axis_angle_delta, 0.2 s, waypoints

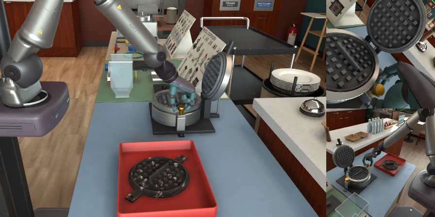R 556 127 108, -1 -1 -100, 92 38 -1, 33, tips 15 23 125, 23 70 126, 7 71 125, -10 40 66, -22 39 59. Base. Camera 468 -865 581, 2 90 -44, 100 -1 2

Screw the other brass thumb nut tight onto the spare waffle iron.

position: 0.1 0.0 0.1; rotation: 0.03 0.00 1.00 14.5; gripper: 3.3; thumb: 0.0 0.0 0.0; index: 0.0 0.0 0.0; ring: 0.0 0.0 0.0; little: 0.1 0.0 0.0
base: 0.0 0.0 0.0
